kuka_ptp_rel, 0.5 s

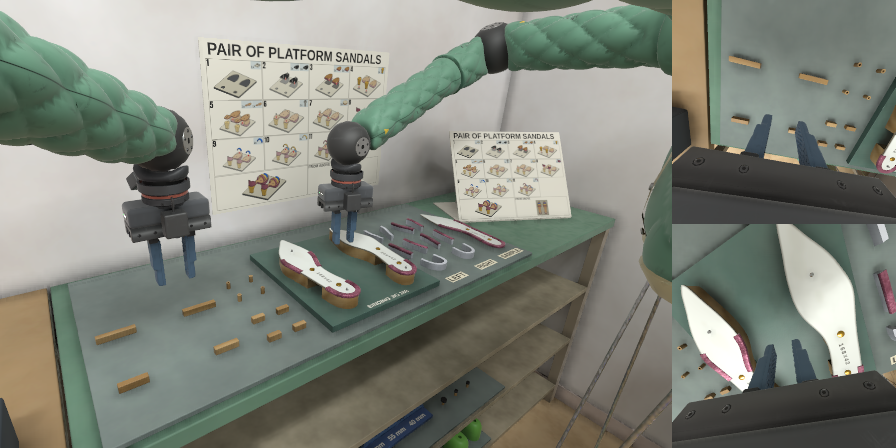R joints 90 25 -114 107 -98 66 -71, 676 11 92, 0 0 -100, -43 -90 0, 23. L joints 90 62 -110 109 83 -71 37, 708 381 132, 0 0 -100, -20 -98 0, 34. Torso joints 793. Camera 172 621 441, 61 -70 -37, -74 -67 4

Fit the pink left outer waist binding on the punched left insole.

R: PTP_REL {A1 2.77, A2 12.20, A3 -4.48, A4 8.95, A5 -3.09, A6 -1.89, A7 -16.79}
R: GRIP(23.5)
L: PTP_REL {A1 0.11, A2 0.17, A3 0.07, A4 0.03, A5 0.16, A6 -0.09, A7 -0.20}
SET_torso({t1 -2.3})
